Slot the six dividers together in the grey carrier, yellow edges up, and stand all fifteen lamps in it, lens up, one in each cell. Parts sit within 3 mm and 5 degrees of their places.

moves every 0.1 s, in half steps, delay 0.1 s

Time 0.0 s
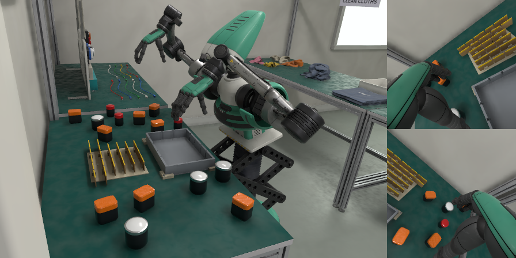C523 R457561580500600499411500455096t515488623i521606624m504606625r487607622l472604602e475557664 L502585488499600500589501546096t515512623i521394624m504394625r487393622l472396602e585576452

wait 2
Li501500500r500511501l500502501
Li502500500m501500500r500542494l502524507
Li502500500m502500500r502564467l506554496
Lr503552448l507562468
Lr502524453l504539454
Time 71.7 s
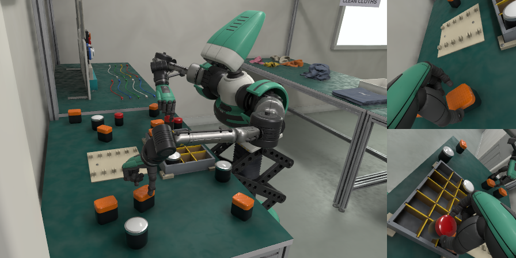C523 R480616548501600500538499408023t515519625i515571626m506545563r490543556l478542551e462577653 L469626434499600500573500432028t515484625i515424626m506457574r490460566l479461559e558583454

R502558500e500514502 L501516502t500502500i500503500
R500548502 Lt501498499i501506498r500500499
R500536500t501510498i501490498 L500504500t501493498i501510497m500500497r500500497l500499498
R500522500t500503500i500497500 L500492498t501487498i501511498l501500497
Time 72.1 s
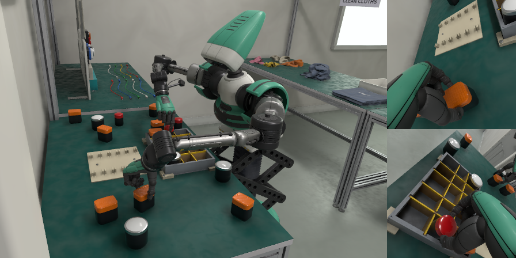C523 R480627548501600499538499408023t515519625i515571626m506545563r490543556l478542551e461580653 L469629435499600499573500432025t515483624i515428625m506457574r490460566l479461559e559585454

R500512500t500499500i500501500 L500478498m500500497r500500497l501499497
Rt500499500i500501500 L500454500t501487498m500500497r500500497l501499497e495478503
Rt500498500i500502500 L501432502t501488498i502512498m500500497r500500497e497466505
R500494500t500498500i500502500 L503404511500502500500m500500497r500500497l500500498
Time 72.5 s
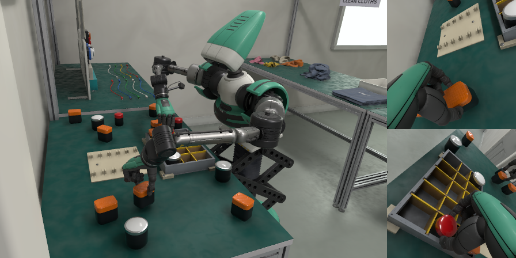C523 R480629548501600499538499408027t515517625i515573626m506545563r490543556l478542551e461581653 L469622435499600500573500432024t515481624i515428626m506457569r490460561l479460555e558581454

R502488500t500495500i500507500m500499502r500499502l500499501 L510394525500504500500m500500497r500500497l500500498
R502470500t500495500i500508500m500499505r500497503l501497503 L529420560500510500500
R499454504t500501500i500502500m500500506r500498506l500499504 L549464596500516500500i501512497m500500497r500499497l500499498
R489450518500498500500t500498500i500503500m500500506r500499504l500499503 L561492615500518500500
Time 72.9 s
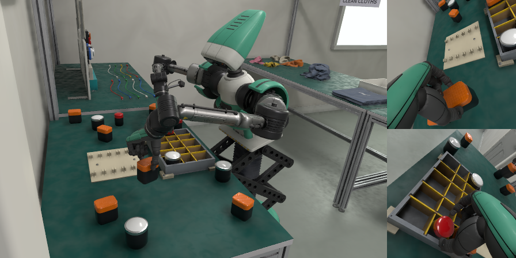C523 R480625548501600499538499408034t515513625i515580626m506544566r490540558l479540552e461580653 L473607443499600499570500429024t515481624i516428626m506457566r490460559l479460553e561576454

R476458539500494500500m500500506r500500503l500500505 L563498622500518500500e575504489
R452474573500488500500m500499505r500500502 L561500624502518499500t501489498m500499498r499499499l500499499
R435488597500484500500r500500502l501500504 L560500626502520499500
R438498596502486500500r500500502 L561500624502520499500
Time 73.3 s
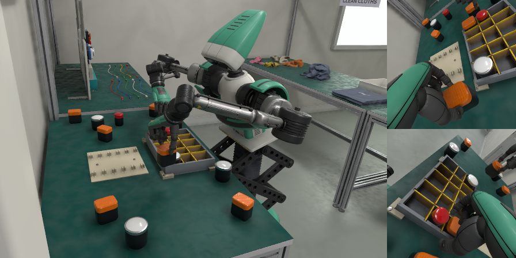C523 R471618561500600499544499410035t515512625i515581626m506544573r490540563l478539558e467581664 L486607470499600499559500419024t515481624i516428625m506456563r490459557l478458551e579578452

R451500575502488500500m500500501r500500502 L561498622502520500500i501511498m500499499r500498499
R474500541r500500502 L562498620502518500500
Rr500500502 L562500620502518499500
L561500622502520499500e514496501
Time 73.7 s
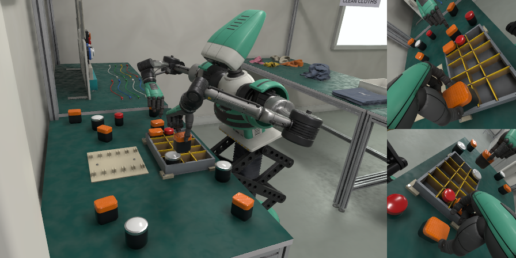C523 R465618571500600499549499413036t515512625i515581626m506544574r490540565l479540559e472583670 L497606491498600498550499413025t515481624i515428625m506455563r490457556l478458551e585580452

L558502619502520499500e506490499
R500500500 L548508600502516500500
L536518572502510499500
L520516538502506499500
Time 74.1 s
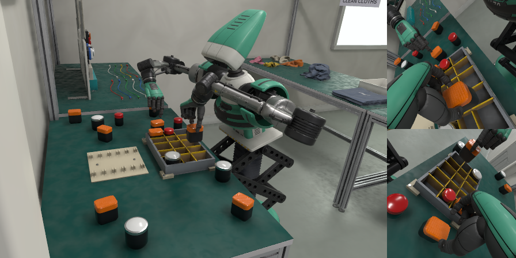C523 R465618571500600500549500413036t515512625i515581626m506544574r490540566l479540559e472583670 L508608514499600499538499408025t515481624i515428625m506455563r490457556l478458551e587579452

hold
hold
L500498500
hold
R500514500 L500506502
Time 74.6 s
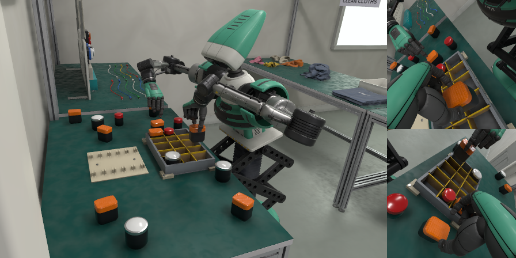C523 R465618571500600500549500413036t515512625i515581626m506544574r490540566l479540559e472583670 L509609515499600499537500407025t515481624i515428625m506455563r490457556l478458551e587579452

R500538498 L500518500502498500500
R502554499t500505500i500495500 L500534500
R502552500t500511500i500489500 L500548500
R500538500t500512500i500488500 L500558502
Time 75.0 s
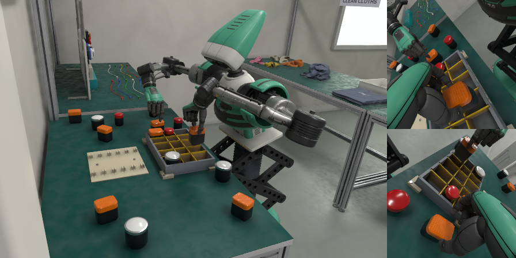C523 R465624570500600500549500413035t515512625i515580626m506544574r490540566l479540559e472585670 L509613515499600500538501408025t515481624i515428625m506455563r490457556l478458551e588580452

R500524500t500510500i500493500 L501560502
Rt501501499i501495499 L502554500
R502504500t501505499i501491498m500500499r500500499l500500499 L500542498500500500500
R502496500t501510498i501487497m500500497r500500497l500500497 L500528500t500494499i500506499
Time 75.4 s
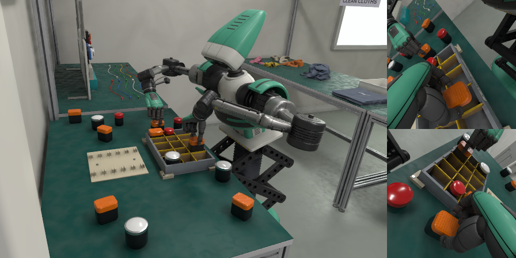C523 R465630570500600500549500413025t515518625i515573626m506544574r490540566l479540559e472586670 L509626516499600500538501408025t515481624i515428625m506455563r490457556l478458551e589584452

R500486502t501513498 L500516500t499500500i500501500
R500468502t501514498i501488498m500500497r500500497 Lt500501500i500499500
R500448500m500500497r500500497l501501498e497480495 Lt500501500i500498500
R503422497m500500497l501501498 L500498500t500502500i500498500e498494500
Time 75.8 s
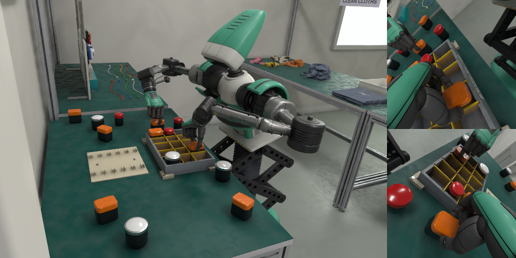C523 R465627571500600500549500413024t515518625i515572625m506544571r490540563l479540557e472586670 L509629516499600500538501408027t515483624i515427625m506455563r490457556l478458551e589585452

R507396496i502487497m500500497r500500497l500501498 L500494500t500503500i500497500
R533402481500504500500 L500478500t500505500i500494500m500501504r500502504l500502502
R571440460500508500500t501512498m500500497r500501497l500500498 L502462500t500503500m500502507l500501503
R602478442500512500500 L506452493500502500500t500503500i500495500m500502507r500502507l501502506
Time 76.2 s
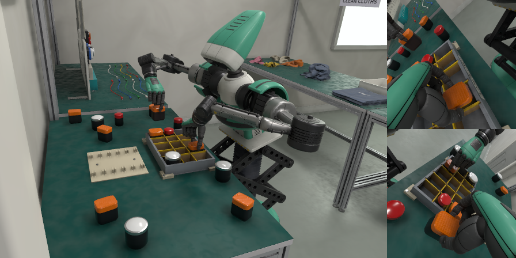C523 R469608568500600500548500412024t515519625i515572626m506544567r490540559l479541554e470579667 L509626515499600500538500408033t515486624i515422625m506455565r490458558l478459552e589583452

R610496436500514500500t500512498m500500497l500501498e477468459 L512452482500508500500t500507500i500492500m500501507
R600504444500512500500m500500497r499501498l500501498e477468457 L526464459500516500500t500509500i500491500m500500505l500500503
R579516455499510498500e481476460 L545480435500528500500r500500502l500500502
R550518471499506498500 L560496416500536500500i500496500r500500502l500500502
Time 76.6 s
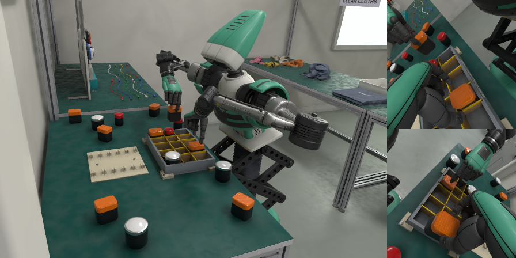C523 R488607558499600500541501409024t515519625i515571625m506544564r490541557l478541552e466574660 L511618512499600500533500406042t515492624i515414626m506457572r490459563l479460557e591582453

R522510487m500501499r500502499 L563500408500540500500r500500502
L566500407498540500500m500500501
L566498407498540500500
L560500416499536498500
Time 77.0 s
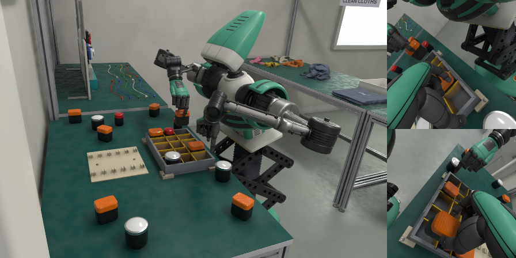C523 R494610554500600500538500408024t514519625i515571625m506545562r490543556l478542551e464573657 L525617492498600500505500400048t515496624i515410626m506457574r490459565l478461559e605587456

L548500431499530498500
L532502454499520498500
L515500479
L503500495
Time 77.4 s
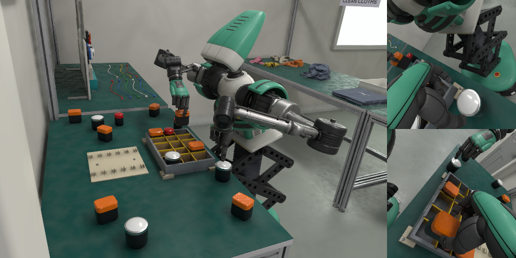C523 R494610554500600500539500408024t514519625i515571625m506545562r490543556l478542551e464573657 L534618480498600500487500401048t515496624i515410626m506457574r490459565l478461559e608588457

L500500500
hold
R500502500 L500504500
R500512498500502500500 L498526500
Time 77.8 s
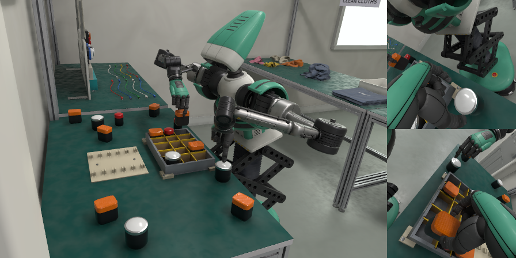C523 R494610554500600500539500408024t514519625i515571625m506545562r490543556l478542551e464573657 L534618480499600500486500401048t515496624i515410626m506457574r490459565l478461559e608588457

R500526498502504500500 L498548500t500497500i500502500
R500542500 L500556500500502500500t500491500i500507500
R502554500 L500546500t500488500i500511500
R502558500 L500530500t500488500i500511500
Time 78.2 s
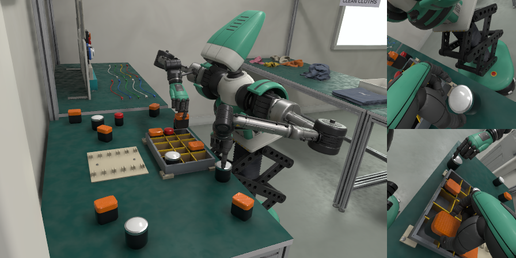C523 R494614554500600501537501407025t514519625i515571625m506545562r490543556l478542551e464575656 L534625479499600500486500401044t515493624i515412626m506457574r490459565l478461559e608588458

R502558500 L500516500t500499500i500501500
R500548500e499512506 Lt501496500i501503500m500500498r500500499l501500499
R500536500t501509498i501491498 Lt501492499i501508499m500500497r500500497l501500497
R500522500t500503500i500497500 L502502500t501490499i501510499m500500497
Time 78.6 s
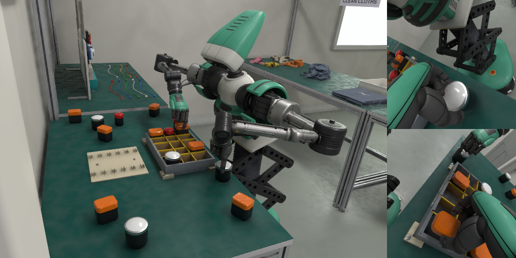C523 R494626554500600501537500407025t514519625i515571625m506545562r490543556l478542551e463579657 L533630479499600500486500401036t514488624i515417626m506457574r490459565l478461559e609588458

R500514502t500499500i500501500 L502500500t501488499i501512499m500500497r500500497
R500504500t500499500i500501500 L500490500t501487499i501512499m500500497r500500497l501500498
R500500500t500498500i500502500 L500478500m500500497l501500498
R500494500t500498500i500502500 L500460500i501512499m500500497r500500497l500500498
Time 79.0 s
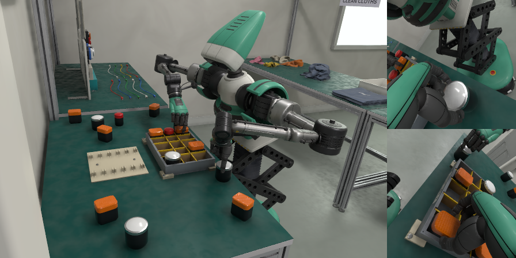C523 R494629554500600501537500407027t514517625i515573626m506545562r490543556l478542551e463580657 L534629479499600500486500401034t515487624i515419625m506457570r490459562l479460556e609588458

R500486500t500495500i500506500m500500502r500499501l500499501 L500440500t501488499m500500497l500500498
R502470500i500507500m500499506r500499502 L498412501m500500497r500499497l500500498
R498456501500502498500t500501500i500502500m500499508r500498506l500498505 L492398508500502500500
R480452507500508500500t500497500i500505500m500499507r500499504l500499504 L471420536500512500500m500500497l500499498
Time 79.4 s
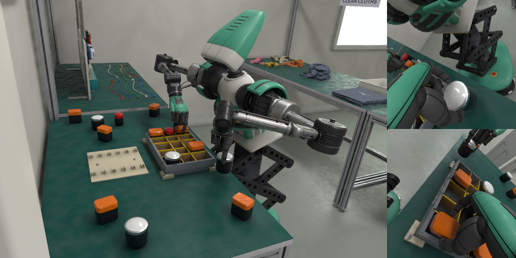C523 R494626554500600500537500407034t514513625i515578626m506544565r490542557l478541552e463579657 L534618479499600500486500401034t515487624i515419625m506457566r490459559l479460553e607587457

R454458513500516500500t501492500i501510500m500500506l501498504e509496513 L447456567500522500500m500499498r499499498e417468476
R416474525500528500500i500510500r500498503l501499503e526502545 L429484588500528498500
R385492534500540498500r500498503e533510551 L425494589500528500500e393458482
R367496540498546500500t500497500m500500501r500499503e535510550 L438508576500524500500m500499499r500499499l500499499
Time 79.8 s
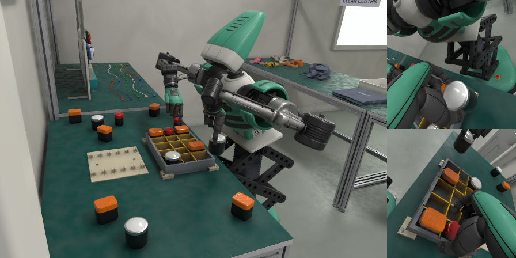C523 R482618557501600501523500403045t515506625i515588626m506544573r490540562l479539557e468578665 L523606492499600500471500404035t515487624i515419625m506456564r490458556l478459551e587579452

R367502540500548500500i500501500r500500502l500500502 L458522554502518500500
R367500538501548502500 L477516527
R367500538501546502500r500501502
R367500538500546502500 L500500500500500502500
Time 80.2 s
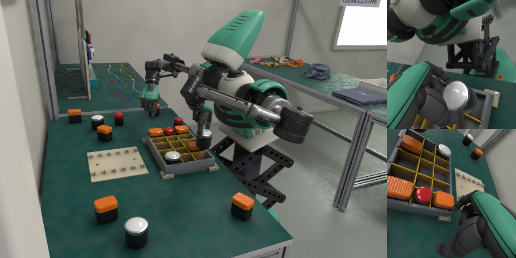C523 R459618564501600500494500400048t515504625i515590626m506543574r490539565l478539559e472581670 L515609502500600500461500408035t515487624i515419625m506455563r490457556l478458551e578577452

R367500540500548502500
R367500540501548502500
R365498537501546502500e489492487
R366498535501546502500e484488480
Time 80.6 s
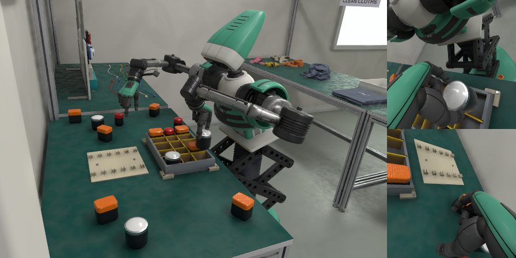C523 R432618572501600500463500407048t515504625i515590626m506543574r490540566l478539559e473582671 L515609502499600500461500408035t515487624i515419625m506455563r490457556l478458551e578577452

R366498535500548502500
R368498536500548502500
R367500538501548502500
R365498537501548502500
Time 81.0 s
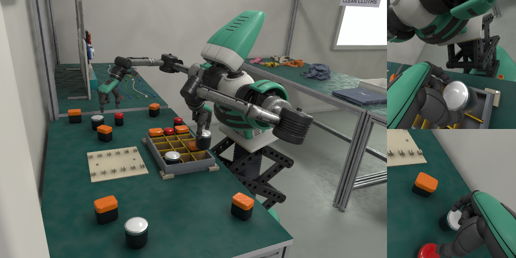C523 R401618580501600500432501427048t515504625i515590626m506543574r490540566l478539559e467580664 L515609502499600500461500408035t515487624i515419625m506455563r490457556l478458551e578578452

R366500535501546502500
R366498533501546504500e464486428
R371498532501546504500e463484415
R390496529501540504500
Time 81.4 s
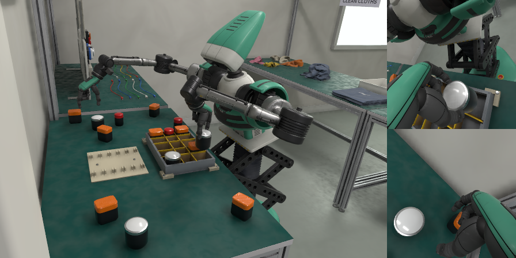C523 R378619587502600500414501449048t515504625i515590626m506543574r490540566l478539559e462579654 L515609502499600500461500408035t515487624i515419625m506455563r490457556l478458551e578578452

R417500521501530502500
R453500509501516502500
R482498500
hold
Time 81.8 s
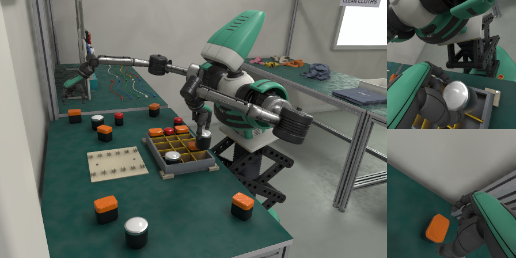C523 R360619592501600500405501468048t515504625i515590626m506543574r490540566l478539559e457578639 L515609502499600500461500408035t515487624i515419625m506455563r490457556l478458551e578578452

hold
R500500498
hold
R500504500 L500500500
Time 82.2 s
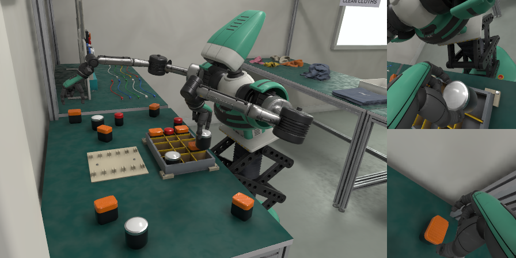C523 R360618592500600501405500469048t515504625i515590626m506543574r490540566l478539559e457578639 L515609502499600500461500408035t515487624i515419625m506455563r490457556l478458551e578578452

R500524500 L498510501499500498500
R500546500t500501500i500499500 L496524501497500495500
R500556500t500506500i500493500 L496542501
R500548500t500510500i500490500 L498554501
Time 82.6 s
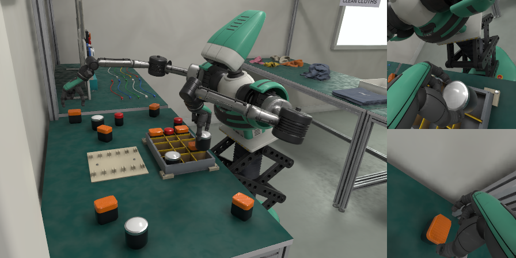C523 R360623591500600501405500468048t515504625i515590626m506543574r490540566l478539559e457580639 L514611502500600499461499408035t515487624i515419625m506455563r490457556l478458551e577578452

R502530500t500510500i500490500 L502558500
R502514500t500504500i500495500 L502556500
R500504500t501500500i500498500 L502546500
Rt501504500i501494500m500500497r500500497l501501498 L500536500t501491499i501509499
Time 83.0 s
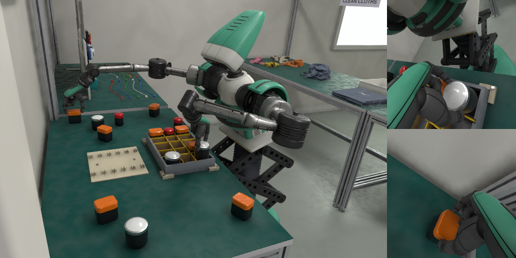C523 R360630591500600501405500468037t515511625i515582626m506543574r490540566l478539559e457582640 L514623502501600499461499408035t515487624i515419625m506455563r490457556l478458551e577582451

R500494500t500509499i501490499 L500522500t500497500i500503500
R502478500i501491499m500500497r500500497l501501497 L500512500t500501500i500499500
R502454500t500512499i501488499m500500497r500500497l501500497 Lt500501500i500499500
R502432500t501513499m500500497r500500497 Lt500502500i500498500
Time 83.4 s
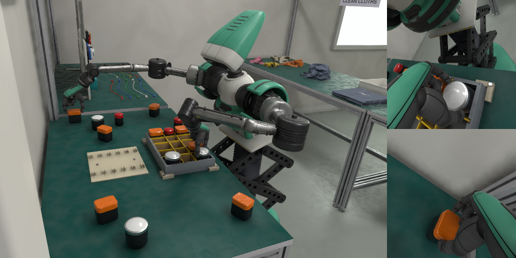C523 R360629591500600501405501468036t515511625i515580626m506544571r490540563l479540557e457582640 L514628502501600499461499408036t515488624i515417625m506455563r490457556l478458551e577584451

R507406498i501488499m500500497r500500497l500500498e506462493 L502494500t500502500i500498500
R519392490m500500497r500500497l500500498e509454498 L502488500t500506500i500495500m500501502r500501502l500501501
R555418470e516460529 L502470500t500506500m500501505r500503503l501503503e500482502
R590462450500498500500m500500497r500501497l500501498e520478554 L503456497t500503500i500499500m500502507r500502506l500501504e500484502
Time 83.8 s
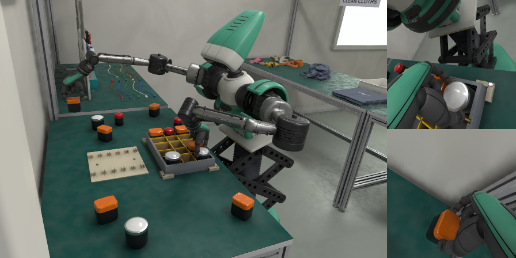C523 R361612591500600500405500469036t515511624i515580626m506544567r490540560l479540554e457575639 L514628502501600499461499408041t515491625i515415625m506455563r490458556l478459551e577583451

R611490440e522488561 L506450483500492500500t500503500i500498500m500501507r500501504l501501503e516486502
R615498439500498500500e517494547 L515458463500480500500m500500506r500500503l501500505
R618500436500498498500m500501498r499501499l500501499e514494534 L530472427500464500500r500499504
R619502434500498498500e513494522 L543490397500450500500m500500503l500500504
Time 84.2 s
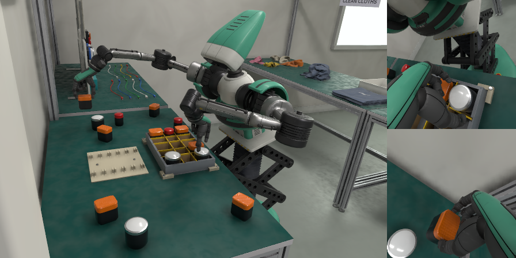C523 R381607580499600500405499467036t515511624i515580626m506544565r491541557l479541552e462572650 L515619499501600499467499406046t515495625i515411625m506457571r490460561l479461555e581581452

R617498434e509488513 L550498380500442500500r500499503
R616500436500498498500r500501499l500501499e504488501 L552500379500440500500m500500501r500500502
R616498438500496498500e501486494 L550498380500442502500
R616502438e497486485 L550500380498442501500r500501501
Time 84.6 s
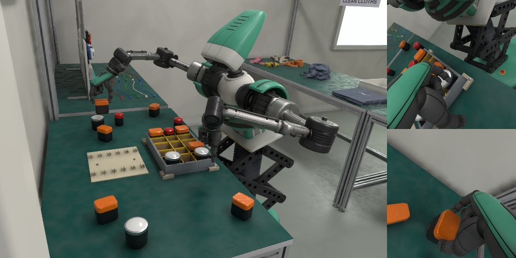C523 R404607567499600501406499466036t515511624i515580626m506545563r490542557l478542551e463570653 L525617476501600500503500400047t515496625i515411625m506457574r490459565l478461559e602586455

R616500436499498498500e495482476 L550500380498442500500
R617500434499498498500e492478463 L550500380498442500500
R616500436e492476457 L550500378498440501500
R616498436500496500500e490476446 L547498382498442501500
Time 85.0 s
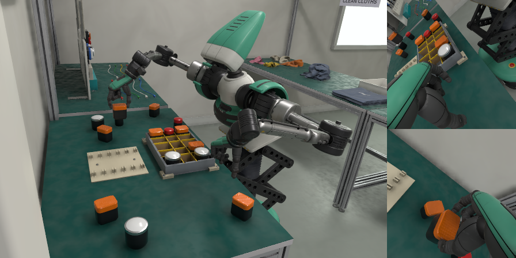C523 R428607555500600500406500465036t515511624i515580626m506545563r490542556l478542551e463566649 L535618452500600500543500410047t515496625i515411625m506457574r490460566l478461559e615590461

R616500438e492472438 L541500401498452500500
R614498435e495468429 L529498425498464500500
R614500437500498498500e499466419 L516500459498480500500
R612502439e502470416 L506500485498492500500
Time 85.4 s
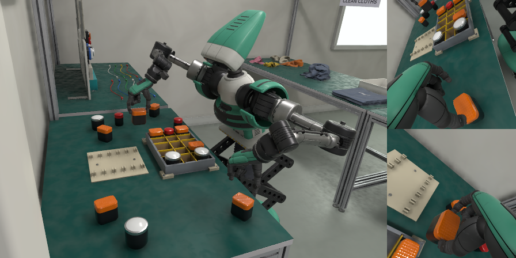C523 R451607542499600500407500463036t515511624i515580626m506545563r490542556l478542551e461561636 L543617432499600500571501429047t515496625i515411625m506457574r490460566l478461559e619591464

R592508450e505476429 L499498498
R566518465500498500500
R533516481
R512504493
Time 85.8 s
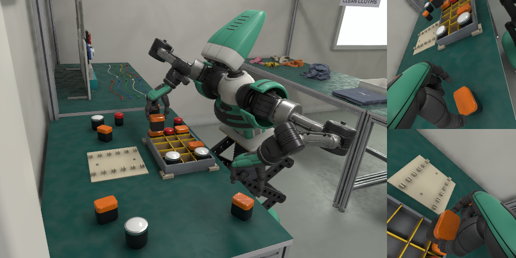C523 R470609532500600501407500462036t515511624i515580626m506545563r490542556l478542551e462556621 L544618430499600500573500432047t515496625i515411625m506457574r490460566l478461559e619591464

R502498500499500498500
hold
hold
R500512502 L498524500
